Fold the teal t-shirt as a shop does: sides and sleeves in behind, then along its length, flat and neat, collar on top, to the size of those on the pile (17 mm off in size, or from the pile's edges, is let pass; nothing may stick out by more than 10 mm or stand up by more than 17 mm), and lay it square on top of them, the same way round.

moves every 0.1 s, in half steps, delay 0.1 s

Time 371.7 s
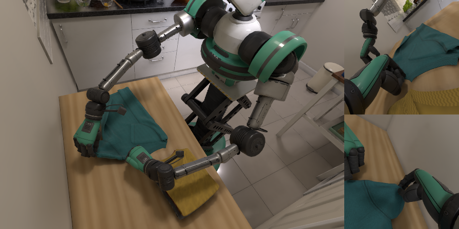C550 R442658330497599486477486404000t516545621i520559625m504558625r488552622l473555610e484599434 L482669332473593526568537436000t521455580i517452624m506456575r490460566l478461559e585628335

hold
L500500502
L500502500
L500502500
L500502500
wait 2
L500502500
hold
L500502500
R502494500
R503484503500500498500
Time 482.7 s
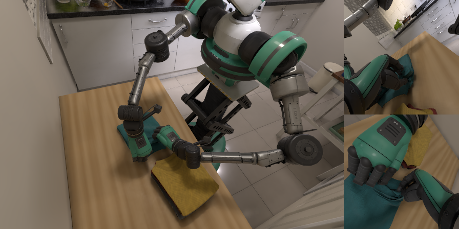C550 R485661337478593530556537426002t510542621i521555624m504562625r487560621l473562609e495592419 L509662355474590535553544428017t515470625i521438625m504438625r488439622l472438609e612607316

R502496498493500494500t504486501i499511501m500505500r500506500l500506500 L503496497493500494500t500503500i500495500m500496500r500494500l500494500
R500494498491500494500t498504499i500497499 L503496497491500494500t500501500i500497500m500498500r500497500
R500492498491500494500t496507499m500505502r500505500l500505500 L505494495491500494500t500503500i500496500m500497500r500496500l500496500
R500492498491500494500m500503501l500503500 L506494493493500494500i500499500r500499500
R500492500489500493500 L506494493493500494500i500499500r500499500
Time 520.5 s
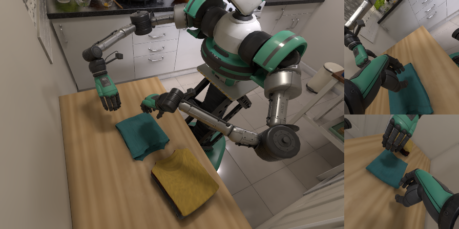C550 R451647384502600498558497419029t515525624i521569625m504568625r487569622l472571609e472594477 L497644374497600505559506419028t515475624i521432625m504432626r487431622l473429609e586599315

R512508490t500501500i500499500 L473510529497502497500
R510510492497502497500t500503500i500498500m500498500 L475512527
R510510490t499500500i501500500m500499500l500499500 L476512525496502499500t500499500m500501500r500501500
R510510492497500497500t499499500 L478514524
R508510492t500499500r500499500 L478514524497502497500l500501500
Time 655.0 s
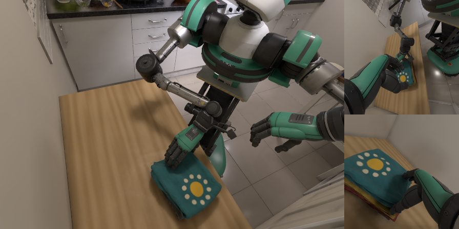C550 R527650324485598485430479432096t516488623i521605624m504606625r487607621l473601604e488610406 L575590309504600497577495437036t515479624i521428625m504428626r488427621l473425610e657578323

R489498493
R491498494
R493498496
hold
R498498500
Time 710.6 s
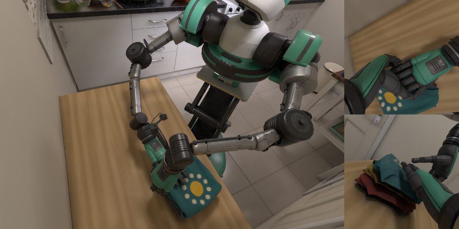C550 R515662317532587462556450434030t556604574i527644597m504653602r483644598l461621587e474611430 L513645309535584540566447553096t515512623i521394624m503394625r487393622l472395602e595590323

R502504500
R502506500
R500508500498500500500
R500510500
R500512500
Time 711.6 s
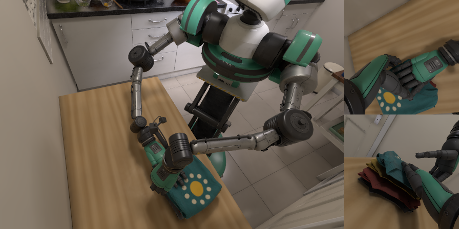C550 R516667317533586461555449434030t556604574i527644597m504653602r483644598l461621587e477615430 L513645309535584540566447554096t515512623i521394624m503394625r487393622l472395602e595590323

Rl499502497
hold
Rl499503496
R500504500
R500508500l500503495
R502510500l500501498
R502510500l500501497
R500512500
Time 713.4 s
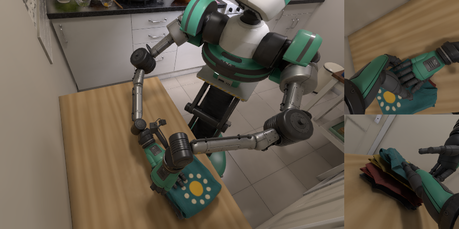C550 R516670317533585460555448435030t555604574i527644597m505654601r482646596l459624581e479618430 L513645309535584540566447554096t515512623i521394624m503394625r487393622l472395602e595590323

Rl500499503
Rt501499502r500499501l501498503
Ri501499501
Rm500498502r500498502
Rr500497503l500499502
Rt501499501m500498503
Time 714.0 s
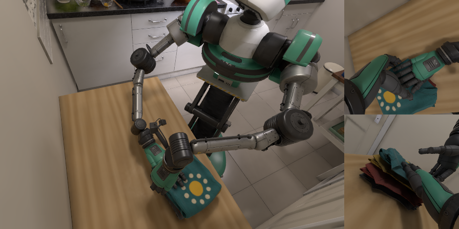C550 R516670317533585460555448435029t556604574i527643597m505653601r482646596l460623584e479618430 L513645309535584540566447554096t515512623i521394624m503394625r487393622l472395602e595590323

Rr500497503
Rl500498502
Ri500499501m499499502
hold
Rt500499501
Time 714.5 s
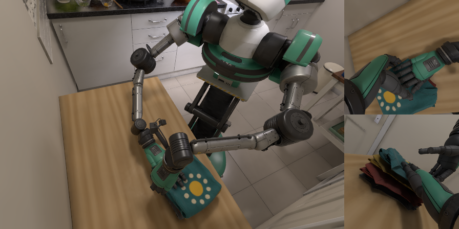C550 R516670316533585460555448435030t556604574i527643597m504653602r482645597l460623585e479618430 L513645309535584540566447554096t515512623i521394624m503394625r487393622l472395602e595590323

hold
Ri499499500m500499501
hold
Rl501499501
Ri500499501
Ri500500501
hold
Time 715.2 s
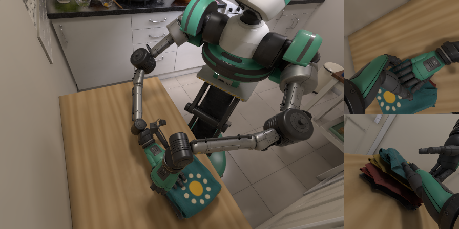C550 R516670316533585460555448435029t555604574i526643596m504653602r482645597l461623585e479618430 L513645309535584540566447554096t515512623i521394624m503394625r487393622l472395602e595590323

Ri500499502l500499500
Rm500499501
Ri500499501
Rl500499502
hold
hold
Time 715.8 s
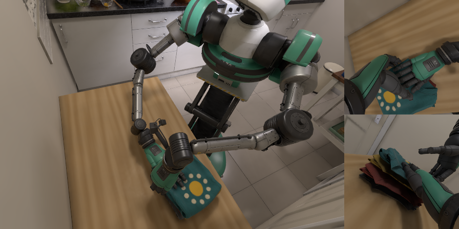C550 R516670316534585460555448435030t555604574i526643597m504653602r482645597l460623585e479618430 L513645309535584540566447554096t515512623i521394624m503394625r487393622l472395602e595590323

Ri501500501l500499501
hold
hold
Ri500501499m499499500
Ri500501498l499500501
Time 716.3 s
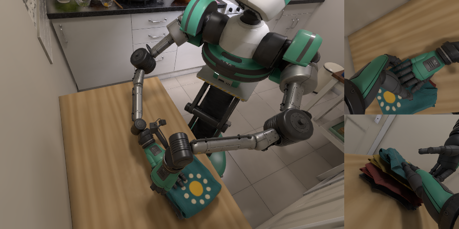C550 R516670316534585460555448435030t555604574i527644597m504653602r482645597l460622585e479618430 L513645309535584540566447554096t515512623i521394624m503394625r487393622l472395602e595590323

hold
hold
Rt501499500m500499502l499500500
Rl500501499
hold
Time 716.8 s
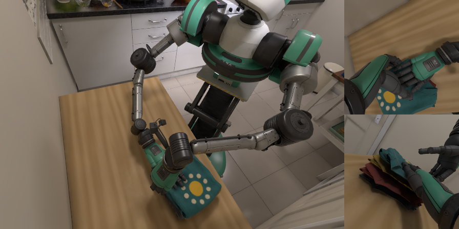C550 R516670316534585460555448435030t555604574i527643597m504653601r482645597l459624585e479618430 L513645309535584540566447554096t515512623i521394624m503394625r487393622l472395602e595590323

Rt500500501i500501497
Rt498501501i500501496
Rt497501501i500502496
Ri500502495
Ri500500499l501499500
Ri500498503
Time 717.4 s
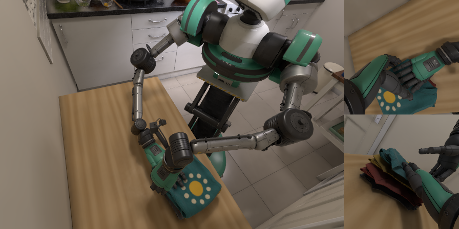C550 R516670317533585460555448435030t554605574i527645593m504653602r482645597l460624584e479618430 L513645309535584540566447554096t515512623i521394624m503394625r487393622l472395602e595590323

Rt498500501i500499502r500498503l501497502
Ri500499503m501499501
Rt498500501
hold
Rm501499502r500497503l500499502
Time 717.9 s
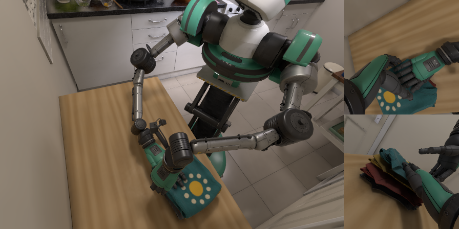C550 R516670317533585460555448435029t553605574i527645596m504653602r482645597l460622585e479618430 L513645309535584540566447554096t515512623i521394624m503394625r487393622l472395602e595590323

Ri500499501
Rl500498503
Ri500499501l500499502
hold
Ri500499501m500499501l500499501
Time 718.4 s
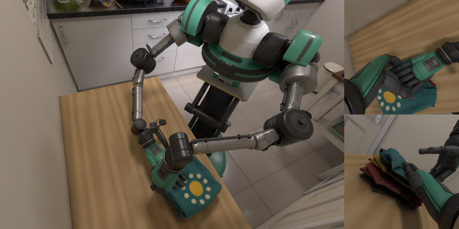C550 R516670317533585460555448435029t553605574i527644597m505654602r482645598l460622586e479618430 L513645309535584540566447554096t515512623i521394624m503394625r487393622l472395602e595590323

hold
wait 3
Rr501497503l500499500 L495498495
L490498492
Rm500498501 L488496491500502500500
Rl500499501 L488494491
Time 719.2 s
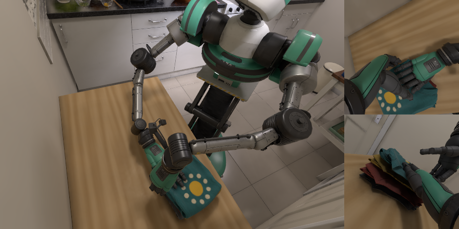C550 R516670317533585460555448435029t553605574i527643597m504654602r482645598l460622585e479618430 L512644308535584540566447554096t515512623i521394624m503394625r487393622l472395602e593590324

Rr501498503l500500501 L488484489
L488474489
L488464491
L492458492
L499454494
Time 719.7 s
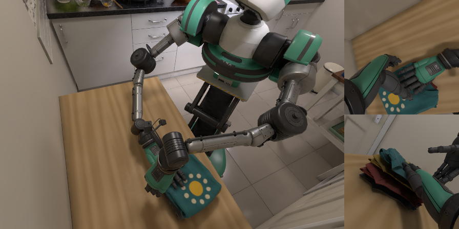C550 R516670317533585460555448435029t553605574i527643597m505653602r482645598l460623585e479618430 L509639306536584540566447553096t515512623i521394624m503394625r487393622l472395602e589587325

Rm500499502 L505452495498500502500
L509452496497500503500e520476486
R500508500 L513450495497500503500
R500496500r500497502 L515450495497500503500
R500482500 L515452497497500505500
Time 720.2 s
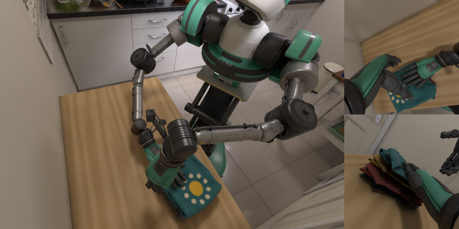C550 R516670317533585460555448435029t553605574i527643597m505653602r482645598l460623585e479618430 L510626305534586538567449554096t515512623i521394624m503394625r487393622l472395602e592581323

R502472500l500499501 L519456498497500503500
R502468500t502500500m500501500 L521458497495502503500
R500470500t503500500i500501499m500501499r500501499l500501500 L523460497495504503500
R500474500r500502499l500501499 L525462499495504503500
R500478500t502500499r500502499 L529462500495506503500
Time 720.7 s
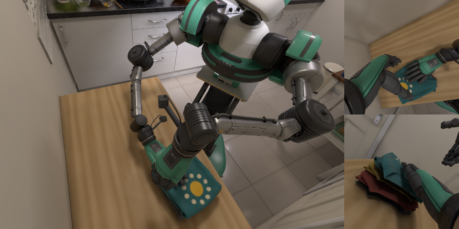C550 R516664317533586461555449434029t554604575i527643597m505653603r483642599l460622586e476614431 L515615304531589534570454555096t515512623i521394624m503394625r487393622l472395602e599577320

R500480500r500501499 L531464499495508503500
R497486505t501500500 L533464499495510503500
R493488511498502498500 L535466500495510503500
R487488520498504498500 L539466500495512503500
R482490527498506498500e484490533 L541470501493512503500e541486493
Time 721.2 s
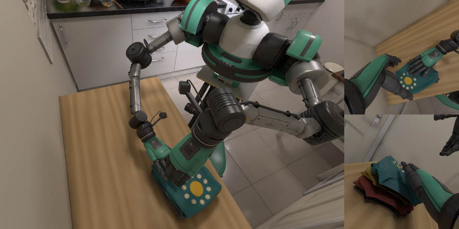C550 R515659317533586460555448434030t557604574i527644596m505653602r482644598l460623585e474612432 L523605303530591528575459552096t515512623i521394624m503394625r487393622l472395602e608575317

R478490534497508497500t499500500 L543470501493514503500
R475492538497508497500 L545472502493514503500
R473496537497508497500 L549474503493516503500
R474496535497508497500 L547476502494516501500
R476498536498508500500 L529486500
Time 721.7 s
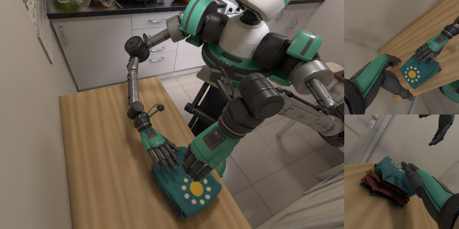C550 R509657326532584456549445432030t556604574i527644596m505653602r482645598l460623585e470611444 L535598303530594518583465544096t515512623i521394624m503394625r487393622l472395602e620573315

R474500533498508500500 L508496500498502500500
R472502535497508497500 L500500500
R472502535497508497500 L500500500500500500500
R471500537496510499500e498492545
R469500536496510499500
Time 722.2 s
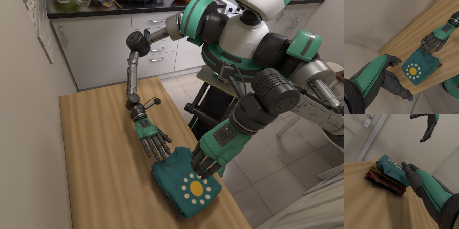C550 R502657335530582451542442430030t556604574i527644596m505653602r482645598l460623585e470611456 L539596303531594515584466541096t515512623i521394624m503394625r487393622l472395602e623573315

R469502536496510499500 L500500500
R469504538497510497500
R467504538497510497500
R465504539496510499500
R465506539496510499500e520510548
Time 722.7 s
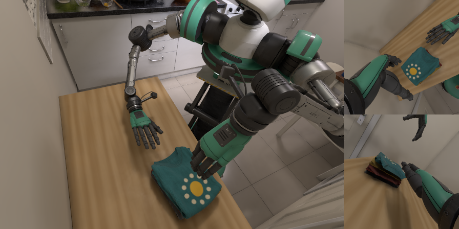C550 R493657345526579445534439428030t556604574i527644596m505653602r482645598l460623585e471610468 L539596303531594515584466541096t515512623i521394624m503394625r487393622l472395602e623573315

R464508541496510499500e526516547
R464508543497510497500e531518546
R462508543494512499500e533520544
R460510542494512499500e538524541
R460510540496512499500e539524535
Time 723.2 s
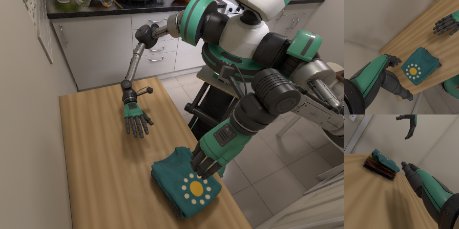C550 R483659356521576439526435428030t556604574i527644596m505653602r482645598l460623585e479613481 L539596303531594515584466541096t515512623i521394624m503394625r487393622l472395602e623573315

R474506525498508500500
hold
hold
R500500500
hold
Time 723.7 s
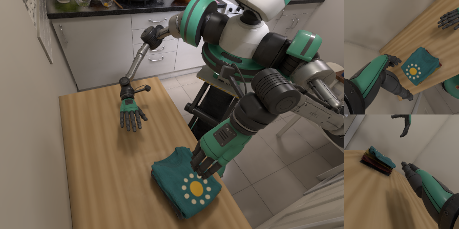C550 R477660362518575436521434428030t556604574i527644596m505653602r482645598l460623585e484617486 L539596303531594515584466541096t515512623i521394624m503394625r487393622l472395602e623573315

hold
hold
hold
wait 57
L496516520496498507500
L489534541492494517500
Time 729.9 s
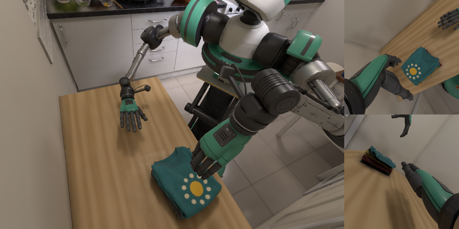C550 R477661362518575437521434428030t556604574i527644596m505653602r482645598l460623585e484617486 L539596303530594514584466542096t515512623i521394624m503394625r487393622l472395602e623573315

L489544549490492518500
L488542546490494518500
L488542544492494517500
L488542543492494517500
L489542539493494515500
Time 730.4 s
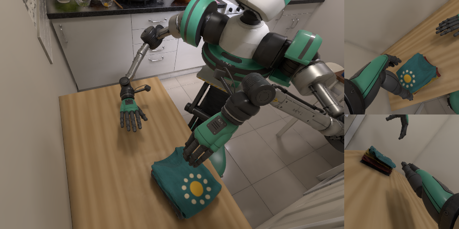C550 R477661362518575437521434428030t556604574i527644596m505653602r482645598l460623585e484617486 L535608315514599507586484549096t515512623i521394624m503394625r487393622l472395602e630580316

L490540537493496515500
L491538533493496513500e514514503
L492538529493496513500
L492536527493498513500
L493538523493500511500
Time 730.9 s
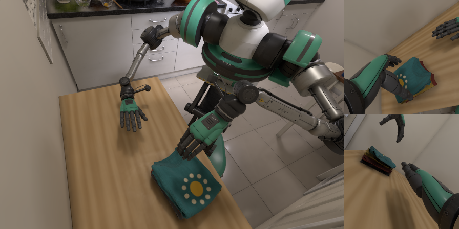C550 R477661362518575437521434428030t556604574i527644596m505653602r482645598l460623585e484617486 L532618324501600501585499553096t515512623i521394624m503394625r487393622l472395602e634585317

L494536519494500509500
L494536519494500509500
L494534517494500509500
L495534515494500509500
L493534513494500509500
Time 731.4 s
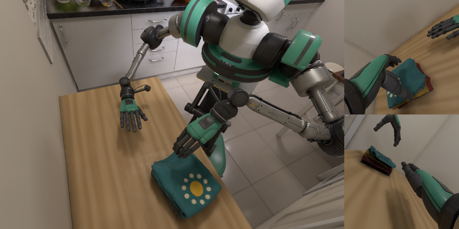C550 R477661362518575437521434428030t556604574i527644596m505653602r482645598l460623585e484617486 L530628329492600495584510553096t515512623i521394624m503394625r487393622l472395602e636591318

L493534513496500509500
L493532511496500507500
L494532509497500505500
L494530507497500505500
L497530503e501510504
